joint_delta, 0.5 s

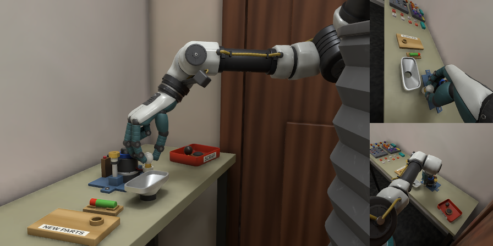R joints -4 40 99 52 -57 -21, 420 -390 67, 0 0 -100, 92 40 0, 15, tips 15 32 124, 24 61 125, 5 63 125, -10 43 56, -22 42 51. Torso joints 452. Base. Camera 349 397 284, -1 -98 -18, -100 1 0

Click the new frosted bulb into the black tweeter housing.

R501497497499501497486t500499500i500499500m500499500r500500500l501499501 B500500500
